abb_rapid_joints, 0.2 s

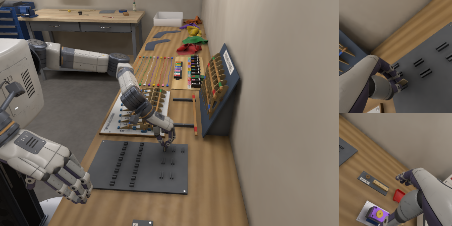R joints 79 88 -50 120 -96 84 -148, 450 -396 263, 0 -1 -100, 100 0 0, 96, tips 15 -12 123, 21 106 124, 4 106 125, -13 107 122, -28 104 102. L joints 75 23 -85 93 38 -77 75, 624 28 33, 5 0 -100, -100 0 -5, 0, tips 15 -41 124, 23 -55 125, 6 -54 125, -10 -40 59, -21 -41 53. Torso joints 667. Base. Camera 691 -707 646, -6 84 -54, 100 7 1
T_ROB_R: MoveAbsJ [79.1,87.5,-49.9,120.4,-95.9,84.3,-147.7], vmax, fine, tool0;
T_ROB_R: g_MoveTo 96.0;
T_ROB_R: Set_thumb [14.9,-12.0,123.1];
T_ROB_R: Set_index [21.1,105.6,124.2];
T_ROB_R: Set_middle [3.9,106.3,125.3];
T_ROB_R: Set_ring [-12.5,106.7,121.6];
T_ROB_R: Set_little [-28.1,104.4,102.2];
T_ROB_L: MoveAbsJ [75.1,22.6,-85.1,93.0,38.0,-77.0,74.8], vmax, fine, tool0;
T_ROB_L: g_MoveTo 0.0;
T_ROB_L: Set_thumb [15.0,-41.1,124.2];
T_ROB_L: Set_index [22.9,-54.7,125.0];
T_ROB_L: Set_middle [5.7,-53.9,125.0];
T_ROB_L: Set_ring [-9.6,-40.4,58.9];
T_ROB_L: Set_little [-21.2,-40.5,53.3];
Set_torso [667.0];
Set_base [0.0,0.0,0.0];

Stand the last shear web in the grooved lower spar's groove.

T_ROB_L: MoveAbsJ [77.2,23.1,-83.3,94.4,40.5,-79.1,73.1], vmax, fine, tool0;
T_ROB_L: Set_thumb [16.3,-55.2,118.8];
T_ROB_L: Set_index [21.8,-48.3,122.5];
T_ROB_L: Set_middle [5.4,-47.0,121.6];
T_ROB_L: Set_ring [-9.7,-41.5,56.7];
T_ROB_L: Set_little [-20.9,-40.7,51.8];
Set_base [0.0,0.2,0.0];
